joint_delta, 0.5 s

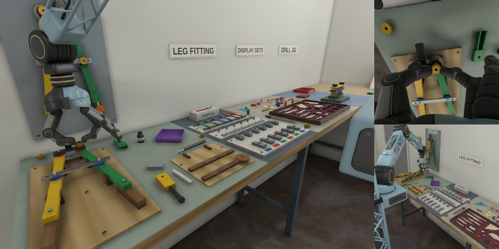R joints -38 57 -14 70 12 55 128, 782 415 60, 0 -2 -100, -26 -97 2, 15, tips 0 -21 157, 30 114 166, 0 17 159, -30 114 165. Torso joints 488. Camera 140 532 297, 71 -63 -33, -67 -74 -4

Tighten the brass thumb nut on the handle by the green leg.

R523493545505454492324505t500498500i500500500m500502500r500500500
